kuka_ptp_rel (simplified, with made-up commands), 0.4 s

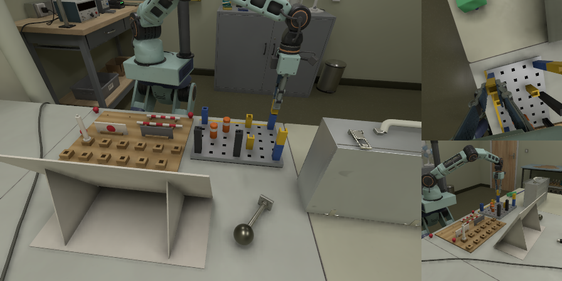R joints -49 57 49 68 -42 72 -1, 195 597 142, 0 0 -100, 99 15 0, 23. Torso joints 279. Base. Camera 961 534 533, -76 -18 -63, -26 97 3

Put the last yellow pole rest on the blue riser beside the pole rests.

PTP_REL {A1 -0.25, A2 0.88, A3 -0.54, A4 0.05, A5 -0.33, A6 -0.89, A7 0.09}
GRIP(12.0)
